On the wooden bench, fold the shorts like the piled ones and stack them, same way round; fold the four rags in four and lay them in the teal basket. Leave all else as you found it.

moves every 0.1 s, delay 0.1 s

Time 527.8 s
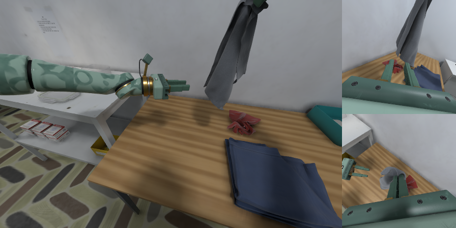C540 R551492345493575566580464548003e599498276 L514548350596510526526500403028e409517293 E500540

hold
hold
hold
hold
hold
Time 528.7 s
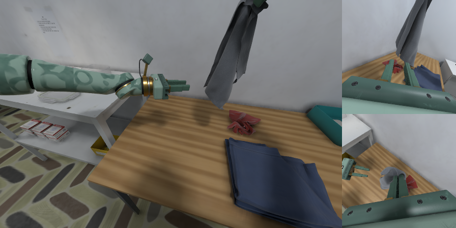C540 R551492345493575566580464548003e599498276 L514548350596510526526500403028e409517293 E500540

hold
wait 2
L503500501501499501500
L506500503503498501500
L510501504504498501500
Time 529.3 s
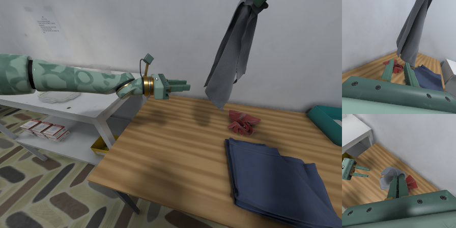C540 R551492345493575566580464548003e599498276 L514548351596511527527501404028e409517293 E500540

L512501505505498501500
L514501506506497501500
L514501507507497501500
L513500507506497501500
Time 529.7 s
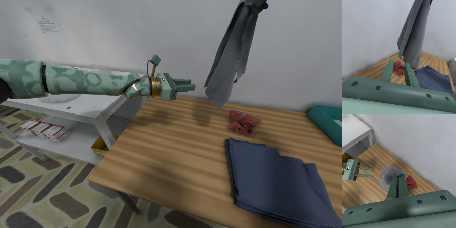C540 R551492345493575566580464548003e599498276 L520549353595510531530509405028e412521296 E500540

L513500506506497501500
L511500504505497501500
L507500503503498500500
L503500501502499500500
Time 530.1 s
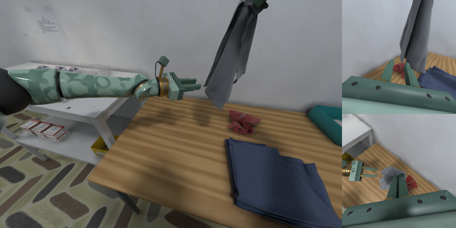C540 R551492345493575566580464548003e599498276 L525549356593509535533517407028e415527298 E500540

hold
hold
hold
L502499500
L504499501
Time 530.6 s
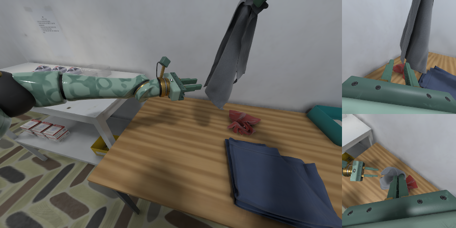C540 R551492345493575566580464548003e599498276 L525550356593509536534518408028e415529299 E500540

L506500501
L507500502
L508500503
L508500502
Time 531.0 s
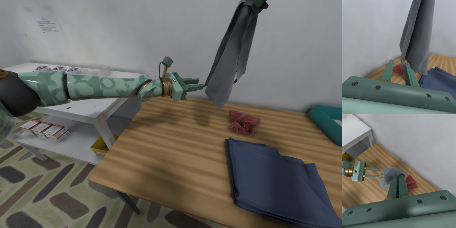C540 R551492345493575566580464548003e599498276 L528550357593509536534518408028e418529299 E500540

L506500502
L504500502
hold
hold
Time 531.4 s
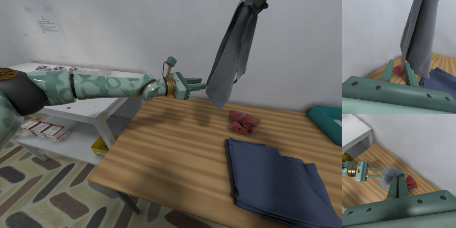C540 R551492345493575566580464548003e599498276 L531550358593509536534518408028e421529300 E500540

L500499499
L500499499
hold
L502499501
L504499501
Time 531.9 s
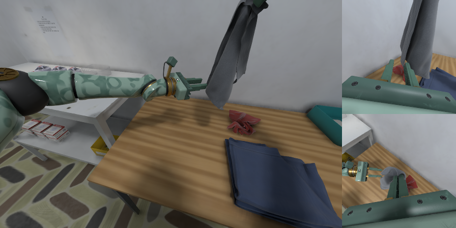C540 R551492345493575566580464548003e599498276 L531550358593509536534518408028e421529300 E500540

L505500501
L505500501
L503500501
hold
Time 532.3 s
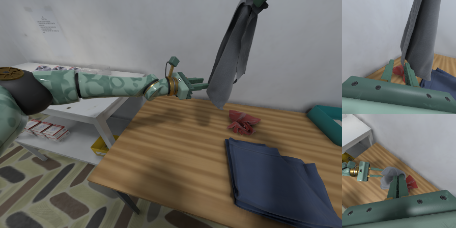C540 R551492345493575566580464548003e599498276 L533550359593509536534518408028e423529301 E500540

hold
L500499499
hold
L500499498
L500499496
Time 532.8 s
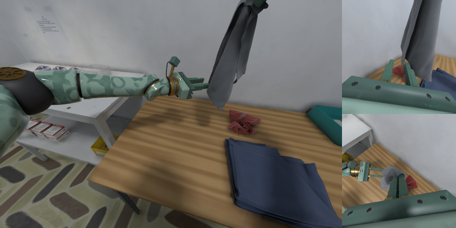C540 R551492345493575566580464548003e599498276 L533550359593509536534518408028e424529301 E500540

L501499495
hold
L500500498
hold
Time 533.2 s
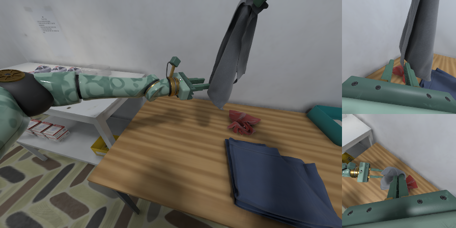C540 R551492345493575566580464548003e599498276 L533550358593509536534518408028e423530301 E500540

hold
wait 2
L497498498
L493498496
L490498496
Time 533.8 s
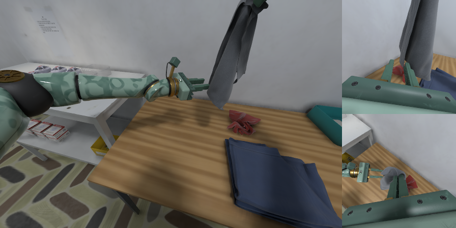C540 R551492345493575566580464548003e599498276 L533550358593509536534518408028e422530300 E500540

L491498496
L495498497
hold
hold
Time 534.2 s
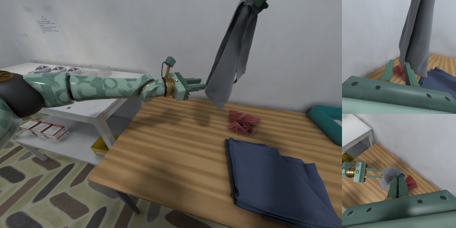C540 R551492345493575566580464548003e599498276 L529550357593509536534518408028e418530300 E500540

hold
hold
hold
L502500500
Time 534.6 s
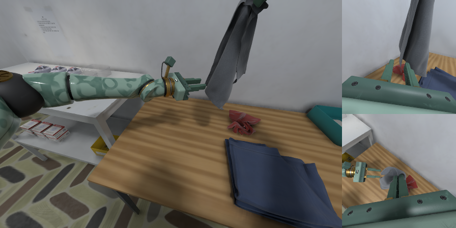C540 R551492345493575566580464548003e599498276 L529550357593509536534518408028e418530300 E500540

L504500501
L506501502
L507501503
L507501504
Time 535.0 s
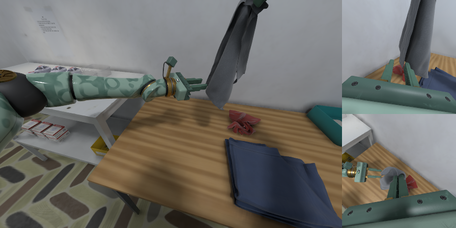C540 R551492345493575566580464548003e599498276 L531550357593509536534518408028e420530300 E500540

L505500506
L505499506
L506499506
L506499504
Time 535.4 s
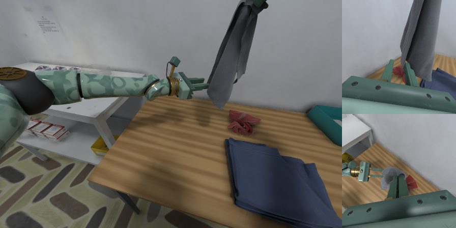C540 R551492345493575566580464548003e599498276 L534550360593509536534518408028e424528301 E500540

L504500502
L501500501
hold
hold
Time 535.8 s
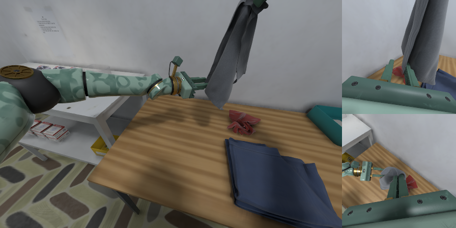C540 R551492345493575566580464548003e599498276 L535550361593509536534518408028e427528301 E500540

hold
hold
hold
L500499499500500500485
L501500498
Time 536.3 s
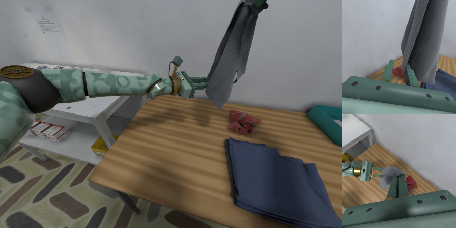C540 R551492345493575566580464548003e599498276 L535550361593509536534518408028e427528301 E500540

L502500496500500500486
L502500496
L502499496
L501499497
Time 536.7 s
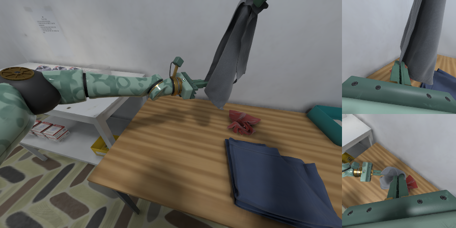C540 R551492345493575566580464548003e599498276 L536551360593509536534518408002e427529301 E500540

L500500498
hold
hold
hold
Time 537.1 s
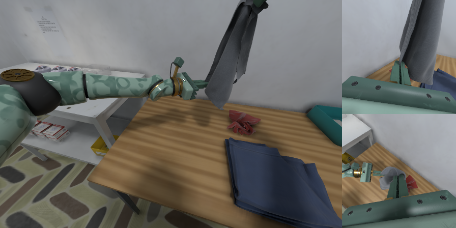C540 R551492345493575566580464548003e599498276 L536551360593509536534518408002e427530301 E500540

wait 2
R500500498500499500500 L499499499498499501500
R500500498499498500500 L497500498496497503500
R501502496498497499500 L495500496494495505500
R500504494497496499500 L492500493492493506500
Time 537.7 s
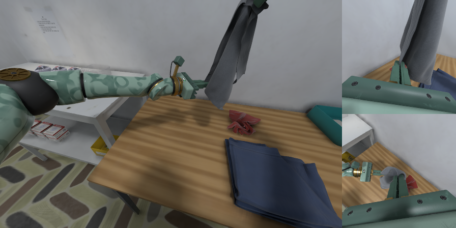C540 R551493345492575565579465550003e599499276 L536551359591513538536515408002e425529301 E500540

R500505493497496499500 L489500492491493507500
R500506492497496499500 L485499493491493507500
R501508491497495499500 L486499490491493507500
R500509490497495499500 L485500489491492507500
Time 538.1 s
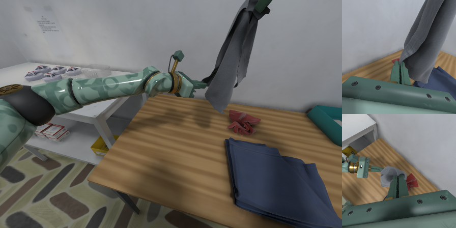C540 R551496341489579561574466558003e602500275 L530551355584529546546507411002e418537300 E500540

R500509490497495499500 L485500488491493507500
R499510489496495498500 L483500488492496508500
R499512488495494498500 L481500486494501510500
R499515486494492498500 L478499484496504511500
